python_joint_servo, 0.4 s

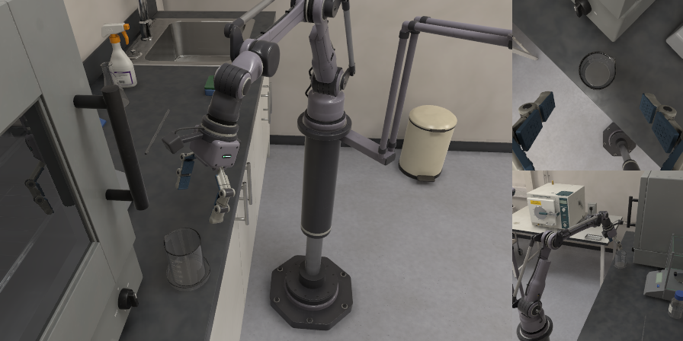R joints -26 33 91 -11 69 -151, 600 240 167, 41 -1 -91, -2 -100 0, 106. Camera 860 761 695, -48 -62 -62, -78 63 -3
arm.servo_j([-0.447, 0.580, 1.595, -0.197, 1.200, -2.634])
arm.gripper.move(0.106)

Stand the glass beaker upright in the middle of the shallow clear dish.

finish()
